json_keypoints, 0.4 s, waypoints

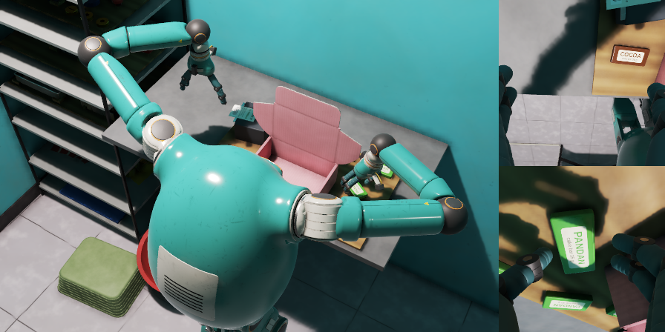R 419 -201 876, 8 24 -97, -82 57 7, 58, tips 0 -38 145, 12 37 146, -12 37 146. L 369 338 1055, 1 0 -100, 0 -100 0, 126, tips 0 75 145, 12 -74 147, -12 -74 147. Base. Camera -797 -548 2354, 56 35 -75, 52 -85 0
{"right": {"points": [409.4, -229.2, 992.6, 451.3, -222.7, 873.7, 387.4, -178.4, 879.2], "thumb": [0.0, -38.0, 145.4], "index": [11.5, 36.9, 146.3], "middle": [-11.5, 36.9, 146.3]}, "left": {"points": [368.6, 338.3, 1175.4, 369.4, 264.7, 1055.7, 369.5, 410.8, 1055.0], "thumb": [0.0, 75.1, 145.4], "index": [11.5, -74.1, 146.5], "middle": [-11.5, -74.1, 146.5]}, "base": [0.0, 0.0, 0.000]}

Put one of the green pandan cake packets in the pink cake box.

{"right": {"points": [416.7, -226.7, 984.7, 458.3, -218.9, 865.8, 392.9, -176.5, 871.3], "thumb": [0.0, -37.5, 145.3], "index": [11.5, 37.3, 146.4], "middle": [-11.5, 37.3, 146.4]}, "left": {"points": [368.6, 338.5, 1175.3, 369.5, 264.9, 1055.6, 369.5, 411.0, 1054.9]}, "base": [-0.2, 0.1, 0.000]}
